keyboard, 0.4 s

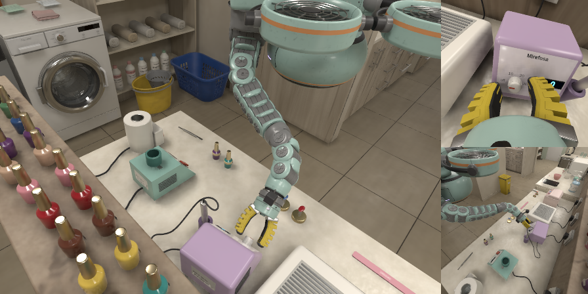R 110 663 425, -47 58 -66, -88 -28 38, 44. Camera 732, 3 65 76, 100 -5 0

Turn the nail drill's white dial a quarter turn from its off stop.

> a4 f4 s5 x2
